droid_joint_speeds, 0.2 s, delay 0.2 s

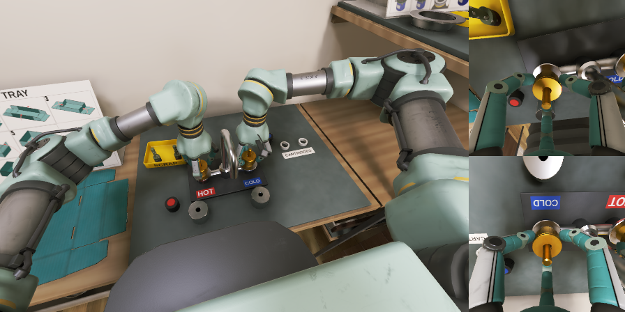R joints 95 38 -102 112 -116 94 165, 455 -161 978, -1 3 -100, 51 86 2, 44, tips 0 -30 146, 26 16 147, -25 15 146. L joints 75 12 -74 100 126 -133 -118, 455 -1 980, 0 1 -100, 33 -95 -1, 45, tips 0 30 146, 26 -15 146, -26 -15 146. Torso joints 416. Base. Head -14 51. Camera 101 -21 1446, 61 -16 -78, -25 -97 0

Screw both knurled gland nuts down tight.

[0.03, -0.01, -0.04, -0.01, 0.04, -0.03, -0.33, 0.62, 0.000, 0.000, 0.000, 0.000, 0.000, 0.000, -0.002, -0.005, -0.001, 0.03, 0.02, -0.04, 0.00, -0.03, 0.10, 0.26, 0.65, 0.000, 0.006, 0.003, 0.006, -0.002, -0.001, 0.000, 0.000, 0.000, 0.000, 0.000, 0.000, 0.00, 0.00, 0.00]
